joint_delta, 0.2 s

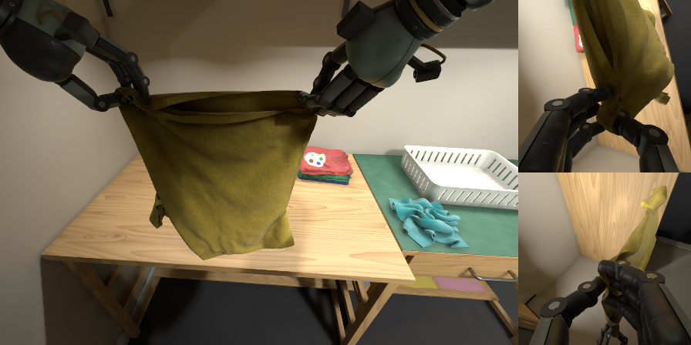R joints 145 45 -93 113 -67 26 -12, 499 -73 511, 51 46 -73, -82 1 -57, 0, tips 0 -6 143, 23 2 144, 0 11 148, -23 3 144. L joints 155 60 -103 113 -75 29 129, 500 226 512, 58 -37 -73, -66 31 -68, 0, tips 0 4 142, 23 -3 144, 0 -12 147, -23 -3 144. Torso joints 661. Base. Head 2 36. Camera 139 6 623, 81 3 -59, 4 -100 0

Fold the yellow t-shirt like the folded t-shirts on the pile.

R497504497497501500494500t500507497i500500500m500490496r500500499 L496493499496503498501500t500495498i500500499m500509497r500500500 B479521507 E500501
